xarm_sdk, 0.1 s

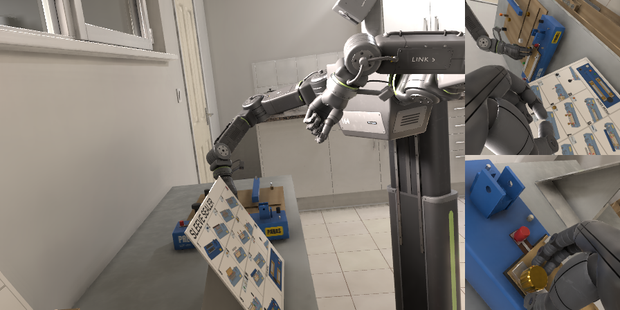R 458 -266 85, 0 -2 -100, 24 97 -1, 26, tips 9 20 104, 20 58 105, 5 59 105, -8 33 51, -18 33 46. L 471 268 368, 57 -2 -82, 34 92 21, 0, tips 15 -31 91, 16 -48 92, 6 -37 62, -8 -34 56, -18 -33 50. Base. Camera 1009 1031 535, -40 -90 -18, -90 42 -13
right.set_servo_cartesian([457.7, -265.9, 85.5, -179.2, 0.3, 166.0])
right.set_gripper_position(276)
right.move_thumb(9.1, 19.8, 104.5)
right.move_index(20.2, 58.5, 105.2)
right.move_middle(4.7, 58.6, 105.1)
right.move_ring(-7.8, 33.2, 50.7)
right.move_little(-17.9, 32.9, 45.6)
left.set_servo_cartesian([470.7, 268.4, 367.8, 165.7, 32.1, 152.1])
left.set_gripper_position(0)
left.move_thumb(14.8, -31.0, 90.7)
left.move_index(16.0, -47.6, 92.0)
left.move_middle(5.6, -36.8, 62.4)
left.move_ring(-8.5, -34.0, 55.5)
left.move_little(-18.3, -33.2, 50.2)
base.move(0.0, 0.0, 0.0)

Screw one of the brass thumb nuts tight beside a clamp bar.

right.set_servo_cartesian([456.6, -263.0, 85.7, -179.7, 0.0, 198.8])
right.set_gripper_position(165)
right.move_thumb(12.6, 26.3, 104.5)
right.move_index(20.2, 53.5, 105.2)
right.move_middle(5.7, 53.6, 105.1)
right.move_ring(-8.8, 34.2, 55.1)
right.move_little(-17.8, 32.9, 50.3)
left.set_servo_cartesian([471.0, 268.8, 367.5, 165.6, 32.2, 152.1])
left.move_thumb(14.8, -31.1, 90.7)
left.move_index(16.0, -47.7, 92.1)
left.move_middle(5.5, -36.8, 62.5)
left.move_ring(-8.5, -34.0, 55.6)
left.move_little(-18.2, -33.2, 50.2)
